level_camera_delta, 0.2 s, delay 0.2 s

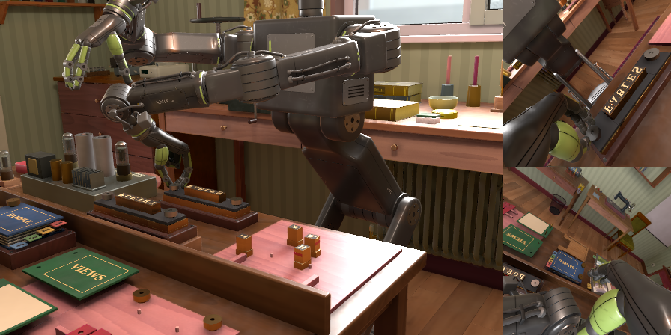R -315 86 1077, 0 100 0, -74 0 -67, 96, tips 15 -12 123, 21 106 124, 4 106 125, -13 107 122, -28 104 102. L -186 325 1119, 1 100 2, -86 1 -51, 6, tips 5 -39 122, 24 -62 125, 6 -57 123, -10 -41 58, -22 -41 52. Base. Camera 375, -1 25 97, 100 3 0

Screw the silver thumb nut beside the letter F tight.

R500500498500500500500 L500494491497427500523t512515503i500493500m501490502r500501507l501502506 B500500501
